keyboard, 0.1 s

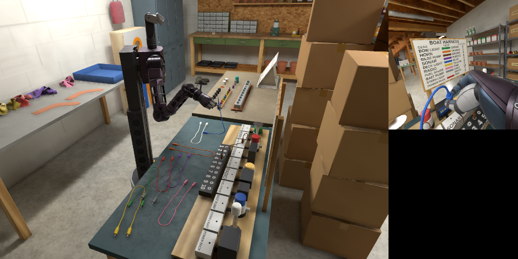R 123 548 1215, 82 57 2, 18 -23 -95, 3, tips 13 29 105, 13 50 106, 5 38 53, -8 36 47, -18 35 43. Base. Camera 838, -1 50 87, 100 2 0

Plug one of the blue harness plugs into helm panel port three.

> d1 f12 s9 i2 e3 j1 x3 thumb 0 1 -1 index 1 -1 -1
